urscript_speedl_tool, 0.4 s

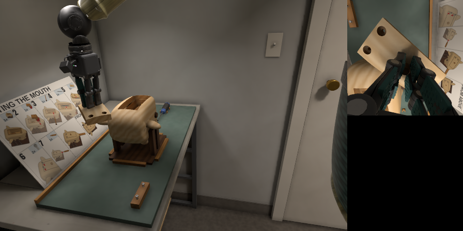R -273 245 669, 0 100 1, -82 -1 57, 11. Base. Camera 1329, -2 42 91, 100 4 0

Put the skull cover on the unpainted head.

speedl(in_tool([-0.260, -0.042, -0.033, -0.01, -0.01, 1.24]), a=5)
rq_move(254)
set_base([0.000, 0.000, 0.000])
